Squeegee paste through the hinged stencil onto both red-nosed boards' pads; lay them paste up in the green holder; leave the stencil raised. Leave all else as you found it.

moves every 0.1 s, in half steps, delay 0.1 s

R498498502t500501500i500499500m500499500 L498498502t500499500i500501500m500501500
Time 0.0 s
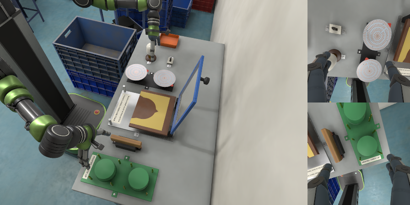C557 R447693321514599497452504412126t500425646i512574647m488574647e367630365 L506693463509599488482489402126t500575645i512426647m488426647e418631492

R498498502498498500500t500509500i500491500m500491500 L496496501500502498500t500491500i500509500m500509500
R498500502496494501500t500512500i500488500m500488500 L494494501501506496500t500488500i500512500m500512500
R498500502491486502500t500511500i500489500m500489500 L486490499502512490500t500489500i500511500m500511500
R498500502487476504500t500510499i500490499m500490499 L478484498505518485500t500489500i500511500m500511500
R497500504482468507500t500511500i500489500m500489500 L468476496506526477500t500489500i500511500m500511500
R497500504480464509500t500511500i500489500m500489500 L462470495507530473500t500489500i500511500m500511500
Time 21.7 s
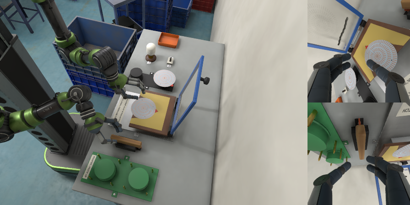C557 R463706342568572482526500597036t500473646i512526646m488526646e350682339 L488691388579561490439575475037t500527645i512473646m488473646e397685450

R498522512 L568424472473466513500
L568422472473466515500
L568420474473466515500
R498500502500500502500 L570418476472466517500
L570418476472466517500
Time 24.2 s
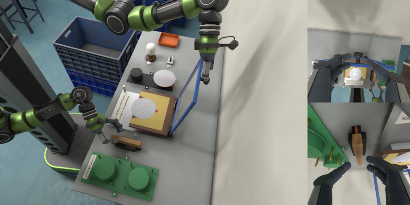C557 R463710344567572482525500597036t500473646i512526646m488526646e351682338 L550631370520598495475500403037t500527645i512473646m488473646e471614422

hold
R502504500 L498508502
R508510499 L500520500
R517524497 L504540499
R527536495 L509552498
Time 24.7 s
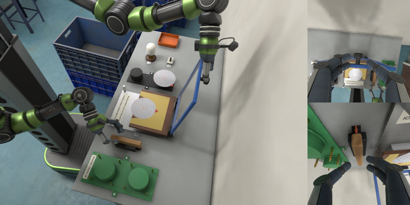C557 R464712344567572482525500597036t500473646i512526646m488526646e351682338 L550633370520598495475500403037t500527645i512473646m488473646e471614422

R532544492 L509550498
R534544492 L506538499
R528536493 L502522500
R519524495
R509512498
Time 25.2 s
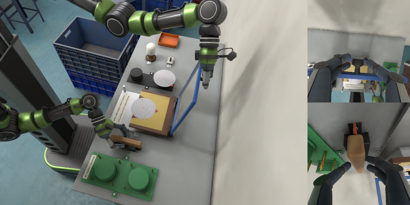C557 R470720342567572482525500597036t500473646i512526646m488526646e355683341 L552641369520598495475500403037t500527645i512473646m488473646e470617422

R502504500
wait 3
Ri500501500
L495498503
R498498502 L495496503
hold
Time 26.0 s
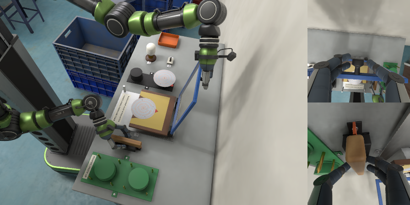C557 R471721342567572482525500597036t500473646i512526646m488526646e356683342 L552642369520598495475500403037t500527645i512473646m488473646e470617422

hold
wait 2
Rt500506500i500495500m500495500 Lt500495500i500504500m500504500
hold
Lt500495500i500504500
Rt500506500i500495500m500495500 Lt500495500i500504500m500504500
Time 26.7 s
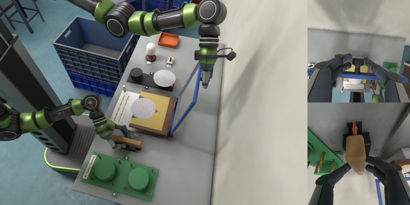C557 R471721342567572482525500597028t500478646i512523646m488522646e356683342 L552641370520598495475500403030t500523645i512476646m488476646e470617422

Rt500506500i500496500m500495500 Lt500495500i500504500m500504500
Rt500506500i500496500m500495500 Lt500495500i500504500
Rt500501500i500495500m500495500 Lt500501500i500504500m500504500
Rt500502499i500499500m500499500 Lt500501500i500499501m500504501
Rt500513494i500491497m500490496 Li500499500
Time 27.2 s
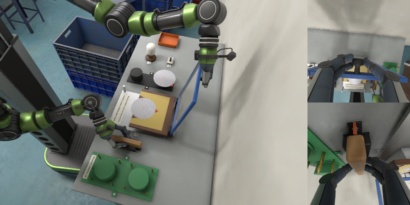C557 R471721342567572482525500597019t500482646i512518647m488518647e356683342 L552641369520598495475500403023t500520646i512480647m488481646e470617422

Rt500526487i500483493m500482492 Lm500504500
Rt500532481i500476489m500475488 Lt500497499i500503499m500502499
R498498502t500530483 Lt500492497i500506498m500505498
Rt500529484 Lt500491497i500507498m500505498
Lt500491497m500506498
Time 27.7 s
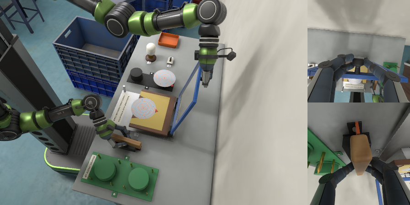C557 R471721342567572482525500597015t500485644i512518646m488518646e356683342 L552641370520598495475500403020t500519645i512481646m488483646e470617422

Lt500491497i500507498m500507497
Lt500489496i500509498m500509497
R498490502 L491496504
R498478502 L478494508499500496500m500508497
R500458502500498500500 L455490514498500491500
R500434502500496498500 L425484521496500487500t500488496i500510497m500509497
R502426500500490498500 L397484528497500483500t500486495i500511496m500510496
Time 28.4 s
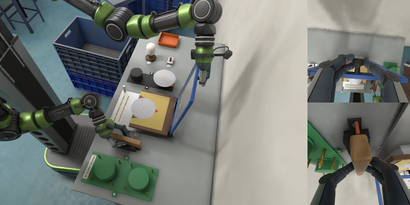C557 R471717342567572483525500597015t500485644i512518646m488518646e356683342 L548641371523597494475500403018t500519645i512482646m488484646e469622422

R507436497500482498500 L376488534495500481500t500484494i500512496m500511496
R511452494500474500500t500528485i500475488 L365496538494500479500t500485494
R516464493498470500500 L362506540494500479500
R516468493498468500500 L362516540494500479500i500512496
R515470495500468500500 L364526540496500479500
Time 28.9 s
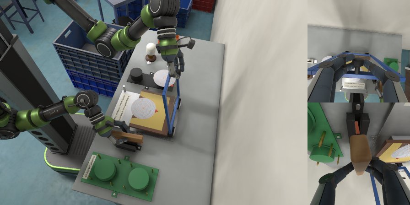C557 R474706341569572494510500600015t500485644i512518646m488518646e354683343 L523639377538592490475500403018t500518645i512482646m488484646e455649425

R515470495500466500500 L367538538496500479500
R515470495500466498500 L369546537496500479500
R516470493500468498500 L373556535494500479500
R516470493500468498500 L378566534494500479500
R518470493498468500500 L384574533494500479500t500488496i500510497m500510496
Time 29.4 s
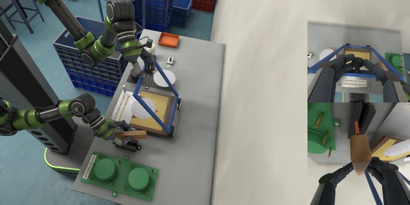C557 R477700340568572511485499599015t500485644i512518646m488518646e353683347 L496648384553584486475500403017t500518644i512483646m488484646e431671432

R518468493498468498500 L390582532494500479500t500490497i500508498m500509497
R518468493498468498500 L396590532494500479500t500491497
R516470493500468498500 L403598529494500479500i500507498
R517470495500468500500t500527486m500474488 L410606526494500477500t500489496i500508498m500510496
R519472497500468500500 L418612525494500477500t500487495i500509497m500512495
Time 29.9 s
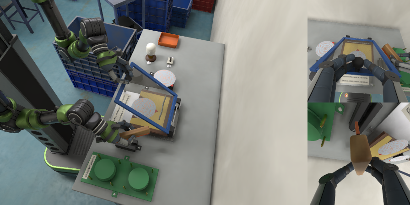C557 R481694338564572526462500593015t500485644i512518646m488518646e357684350 L474666390566573483475500403018t500518645i512483646m488484647e396685452

R523478506498468498500 L427618523494500477500t500485494i500511496m500513494
R529488520498468498500 L435624520494500477500
R534498535496468497500 L444624518494500477500i500510497
R540506546497466495500 L454622516494502479500
R543510553497468495500 L465608512495502483500
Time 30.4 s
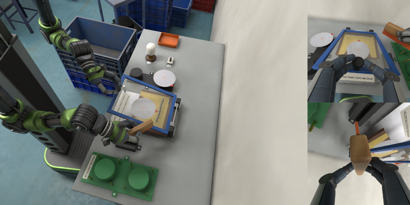C557 R487691342557572540442501581015t500485644i512518646m488518646e366685350 L460691393578559480475500403017t500518645i512484645m488484646e366680481

R543512555497468495500 L476588510496500487500
R542512557497468495500 L483566505498500489500
R542512557497468495500 L489552504497500493500i500508498
R544512557497468495500 L491540504497500495500
R542512557497468495500 L493530503499500496500
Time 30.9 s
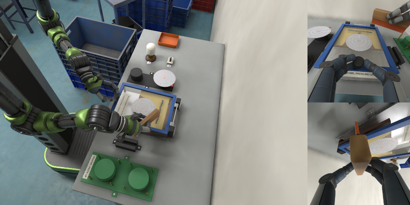C557 R496694354548571551424505565015t500485644i512518646m488518646e375686348 L456707395583551478474500403017t500519645i512484645m488485646e361675492

R542512557497468493500 L495520503
R542512557497468493500 L498512502
R544510557497468493500
R544512557497468495500
R544512557497468495500
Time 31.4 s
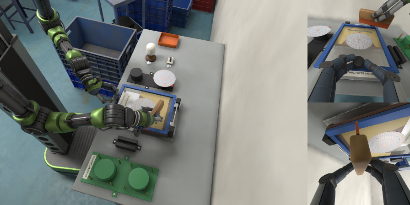C557 R506697366538571559411510545015t500485644i512518646m488518646e385685348 L456709395585548478474500403017t500519645i512484645m488485646e361675493

R544512557497468495500
R539518552497470495500
R533528543497474495500t500526487m500474487
R523538531496482497500
R511538516
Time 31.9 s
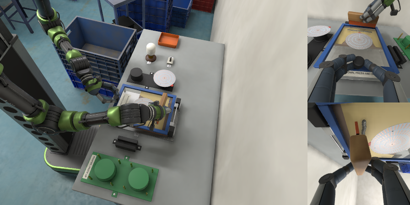C557 R514702377526572565404513525015t500485644i512518646m488517646e397683348 L456709395585548477474500403017t500519645i512484645m488485646e361675493

R503530507
hold
R498506502
hold
hold
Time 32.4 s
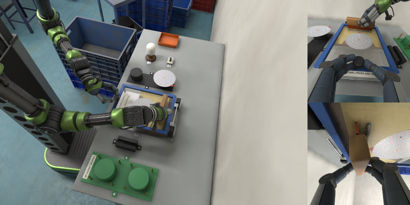C557 R515707378525572565403514522015t500485644i512518646m488517646e399683348 L456709395585548477474500403017t500519645i512484645m488485646e361675493

hold
R498500500
R498504500
R498508500
R500508502
R495510503
R487508504
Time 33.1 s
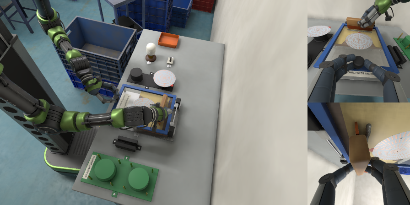C557 R515708378525572565404514522015t500485644i512517646m488517646e399683348 L456709395585548477474500403017t500519645i512484645m488485646e361675493

R474508507
R459508511
R446508514
R440508517
R436508519
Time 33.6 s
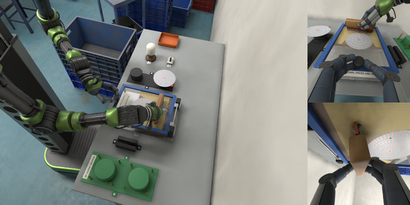C557 R509708380526572565404515522015t500485644i512517646m488517646e394684348 L456709395585548477474500403017t500519645i512484645m488485646e361675493

R436508519t500526487i500475487
R436508519
R436508519
R436508519
R436508517
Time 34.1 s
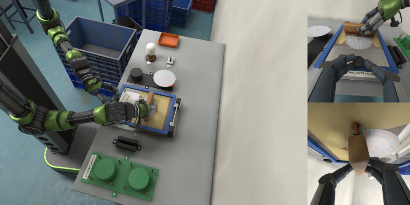C557 R496708383526572565404515522015t500484644i512517645m488517646e381685349 L456709395585548477474500403017t500519645i512484645m488485646e361675493

R438508517
R437508519 Li500507499
R436508519
R436508517
R436508517
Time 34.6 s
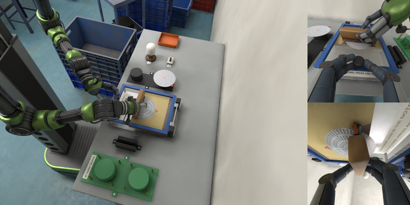C557 R484708386526572565404515522015t500484644i512517645m488517646e369685348 L456709395585548477474500403018t500519645i512483646m488485646e361675493

R438508517 L498508502i500509497
R444508516
R457508514
R470506509
hold
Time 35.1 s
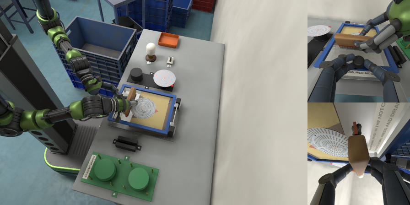C557 R473708389526572565404515522015t500484644i512517645m488517646e358684346 L455710395585548477474500403018t500519645i512483646m488486645e361675493

hold
hold
hold
R496494501
R496482499
R496462489502506502500
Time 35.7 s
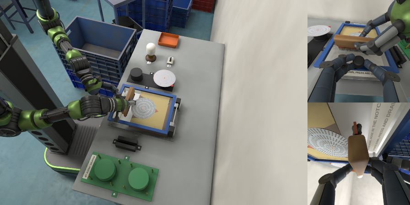C557 R472707389525572565404514522015t500484644i512517645m488517646e356684346 L455710395584549477474500403017t500519645i512483646m488486645e361675493

R495448475502514500500
R491452451504526501500 Li500511496m500510496
R486466432504536503500
R486480422506544503500
R486486420506546503500
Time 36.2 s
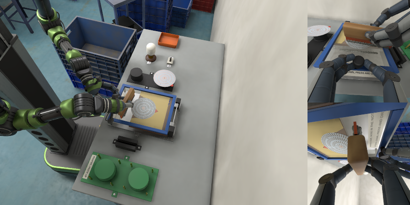C557 R471699381534571562408512537015t500484644i512517645m488517646e353683346 L455710395584549477474500403017t500519645i512483646m488486645e361675493

R488490424506546503500
R489492429504546503500
R490494433504548503500
R491496437504548503500
R493498442506546503500
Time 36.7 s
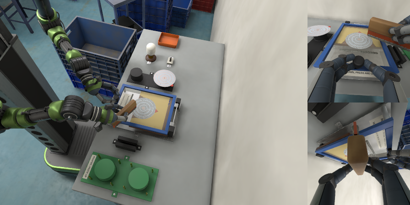C557 R469697365552570550426508566015t500484644i512517645m488517646e344680348 L455710395584549477474500403017t500519645i512483646m488486645e361675493

R494500446506546503500
R495504450504546503500
R496506455504546503500
R498508457504546503500
R499510459506548503500 L500506502
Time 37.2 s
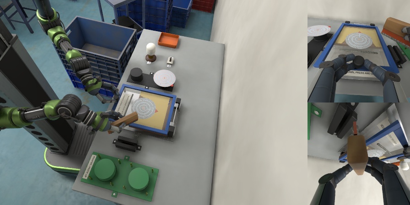C557 R468698353564569533451504587015t500484644i512517645m488517646e340679347 L455710395584549477474500403017t500519645i512483646m488486645e361675493

R500512465506548503500 L500496502501500504500
R502512470506548503500 L502480500502500509500
R503516474504546503500 L508446499504498513500
R504516478504546503500 L517412497503498517500
R506520481504546503500 L528382493505498519500
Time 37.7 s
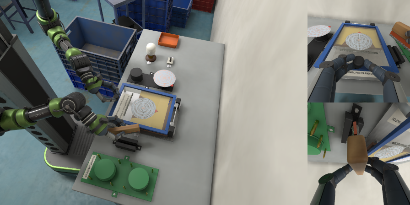C557 R469701346570570512484500599015t500484644i512517645m488517646e343680344 L456705395582553478474500403017t500519645i512483646m488486645e361675492

R507522485506546503500 L539368489506500523500
R508528487506546503500t500526488m500474487 L552360485508500524500
R508536491506544503500 L562362483507500526500
R507552495504532503500 L573366481508500524500
R503566496502518502500 L583372479506500523500
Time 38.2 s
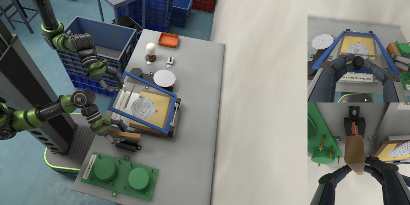C557 R471707342570571491517496598015t500483645i512516645m488516645e352682342 L465679392572567481475500403017t500518645i512483646m488485645e371683474

R500568498t500528487i500477489m500475488 L592380476506500523500
R500558500 L600388474508500524500
R500546500 L611396472508500524500
R500536500 L617402471508500524500
R498522500 L626412470507500526500t500486495i500512495m500511497
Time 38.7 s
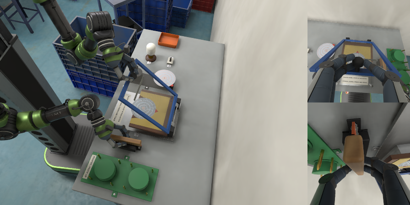C557 R471719342569572488522496597015t500483645i512516645m488516645e354683342 L484656387559579484475500403017t500518644i512482646m488485645e408682444

L630422469507500526500
L634434466508500524500
L639446465508500524500
L641458465506500523500
L643468466506500523500
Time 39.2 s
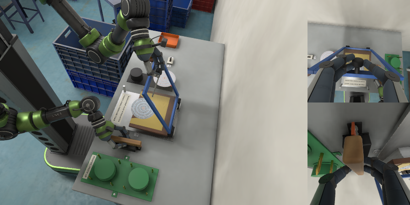C557 R471721342569572488522496598015t500483645i512516645m488516645e354683342 L510642380543589489475500403017t500517644i512482646m488484645e442663429

L645480464506500523500
L645490464506500523500
L638502467506500521500
L624508470505500519500
L595510479503500515500
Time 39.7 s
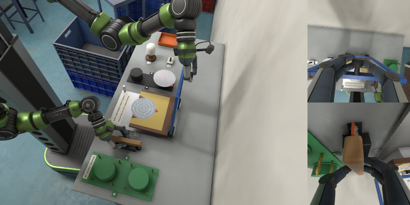C557 R471721342569572488522496598015t500483645i512516645m488516645e354683342 L540640372526596493475500403017t500517644i512482646m488484645e462637424

L566506486502500511500
L534502494i500513494
L514498499
Lt500492497i500509496m500507498
hold
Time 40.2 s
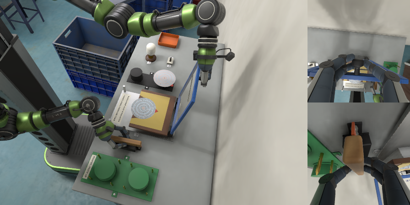C557 R471721342569572488522496598015t500483645i512516645m488516645e353683342 L551642370520598495475500403017t500518644i512483646m488485645e470618422

Lt500490497i500510496
Rt500529485m500476488 Lt500488496i500511495m500509497
R498498502 Li500512495
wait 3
Rt500518493i500486495m500485494 Lt500486495i500513495m500510497
Rt500503499i500497499m500497499
Rt500499500i500501500m500501500
Rt500498500i500502500m500502500
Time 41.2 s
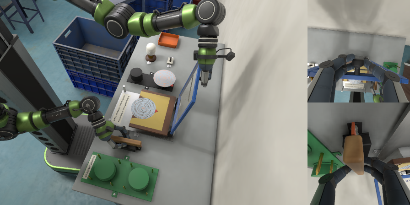C557 R471721342568572488522496598018t500482646i512517645m488517646e353683342 L551642370520598495475500403017t500518645i512483646m488485646e470619422

Rt500497500i500503500m500503500
Rt500493500i500506500m500506500
Rt500493500i500506501m500507501
Rt500495500i500504501m500504501
Ri500502501m500502501
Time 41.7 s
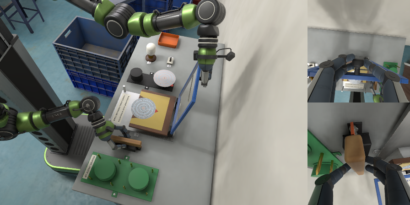C557 R471721342568572488522496598032t500475646i512523646m488524646e353683342 L551642370520598495475500403017t500518645i512483646m488485646e470619422

hold
R496496501i500501500
R491486504498502500500
R480470509498504500500
R468448517498508500500
R465438526503512496500
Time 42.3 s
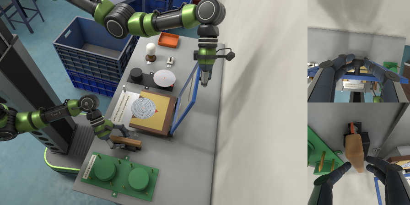C557 R469718342568572487523496597034t500474646i512525646m488525647e353683341 L551642370520598495475500403017t500518645i512483646m488485646e470619422

R475446536514518492500
R488462544525524486500
R497474550534526484500
R500480553536528482500 Li500514494
R500482553536528480500
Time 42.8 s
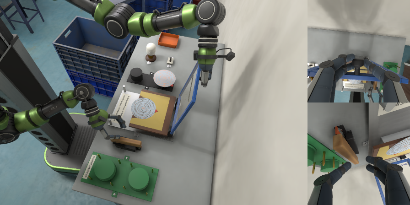C557 R466709350572568486536481591034t500474646i512525646m488525647e354683339 L551642370520598495475500403017t500518645i512483646m488485646e470619422

R500486553536528480500
R500488555536528480500
R500490555536528482500
R500494553536528482500
R500496553536528482500
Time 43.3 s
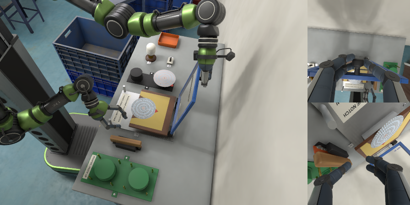C557 R466706361578561487549453573034t500474646i512525646m488525647e358683338 L551642370520598495475500403017t500518645i512483646m488485646e470619422

R500498553536526482500
R500500553536526482500
R498504553536528480500
R500506553536528480500
R500508553536528480500
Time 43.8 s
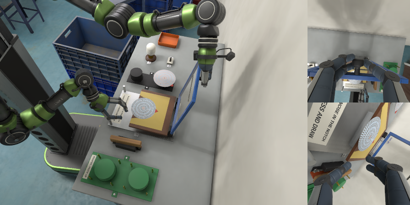C557 R467707372583554486554430547034t500474646i512525646m488525647e362684338 L551642370520598495475500403017t500518645i512483646m488485646e470619422

R500510553536528482500
R500512555536526482500
R500514555536526480500
R500518555536526480500
R500522553536528482500
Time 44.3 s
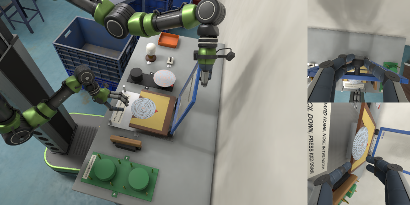C557 R467709383587546482549414516034t500474646i512525646m488525647e365685339 L551642370520598495475500403017t500518645i512483646m488485646e470619422

R503528549535526484500
R507532540529522485500
R512536525
R510532510509506496500
R506522501
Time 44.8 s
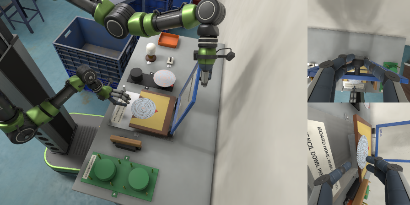C557 R469715391588541476540409491034t500474646i512525646m488525647e368685340 L551642370520598495475500403017t500518645i512483646m488485646e470619422

R502510500
hold
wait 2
R502498500499500496500t500505500i500496500m500495500
R504500499499500494500 Li500515493m500509497
R511502498498500489500t500505500i500496500m500495500
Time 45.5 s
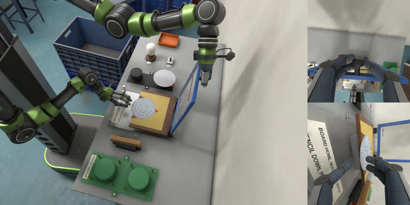C557 R470717391588541477540409489033t500474646i512524646m488524647e368685340 L551642370520598495475500403017t500518645i512483646m488485646e470619422

R515504497496500487500t500503499i500499500m500498499
R519506495495500483500t500508497i500494498m500493498
R520504493495500481500t500502500i500499500m500498500
R520506493495500481500t500505499i500496499m500496499
R519504495495500483500t500497501i500501501m500503501
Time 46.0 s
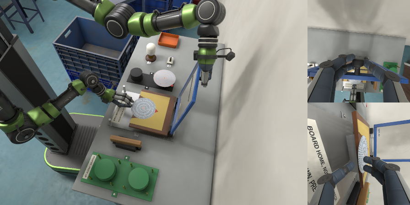C557 R474718390592532476531405492017t500483644i512518645m488516646e368685340 L551642370520598495475500403017t500518645i512483646m488485646e470619422

R515504497494500487500t500497501
R511502498496500489500i500501501m500503501
hold
R502500500
hold
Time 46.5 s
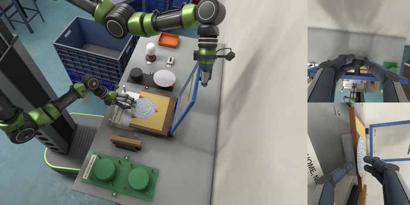C557 R477719389594522475521402494022t500480645i512519647m488519647e368685341 L551642370520598495475500403017t500518645i512483646m488485646e470619422

hold
hold
L498498502500500500500
hold
hold
hold
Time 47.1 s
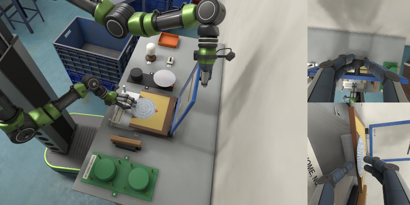C557 R477719389594522475521402494022t500480645i512519647m488519647e368685341 L551642370520598495475500403017t500518645i512483646m488485645e470618422

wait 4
Rt500501500i500499500m500499500 Lt500487496m500508498
Rt500505500i500495500m500495500 Lt500494498i500507497m500504499
Lt500501500i500499500m500500501
Rt500505500i500495500m500495500 Lt500502500i500498500m500498500
Rt500505500i500495500m500495500 Lt500502500i500497500m500497500
Rt500505500i500495500m500495500 Lt500503500i500497500m500496500
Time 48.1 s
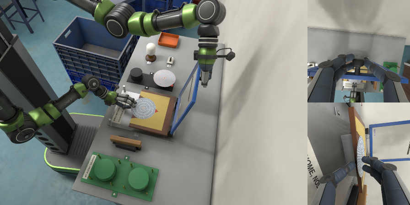C557 R477719389594522475521402494013t500485646i512515647m488515647e368685341 L551642370520598495475500403021t500520645i512481646m488484646e470618422

Rt500505500i500495500m500495500 Lt500506500i500494500m500492500
Rt500505500i500495500m500495500 Lt500506500i500494500m500491500
Rt500505500i500495500m500495500 Lm500494500
Rt500505500i500495500m500495500
Rt500512494i500491496m500491496
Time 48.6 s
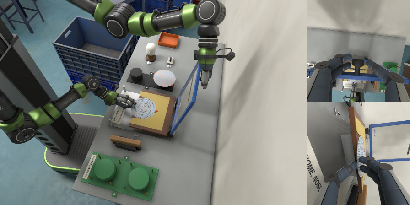C557 R477719389594522475521402494000t500491646i512508647m488508647e368685341 L551642370520598495475500403035t500527645i512475646m488475646e470618422

Rt500522486i500483490m500482490
Rt500529479i500477486m500476485
hold
Rt500528481i500477487
R496494501500500498500i500477488 L496490501
R493486503499500494500 L491474502
